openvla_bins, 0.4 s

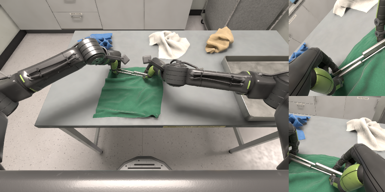R 6 -100 640, -52 32 79, 17 -87 47, 5, tips 15 31 124, 16 57 126, 7 44 65, -10 41 58, -22 41 52. L -125 -119 654, 0 53 85, -25 83 -51, 0, tips 16 -36 123, 16 -57 125, 7 -45 64, -10 -42 57, -22 -41 52. Base. Head 0 58. Camera 1327, 0 -53 -85

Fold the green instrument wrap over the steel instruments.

129 126 125 128 128 128 0 128 128 128 128 128 128 128 128 128 128 128 128 128 128 128 128 126 124 128 128 128 0 128 128 128 128 128 128 128 128 128 128 128 128 128 128 128 128 128 128 128 128
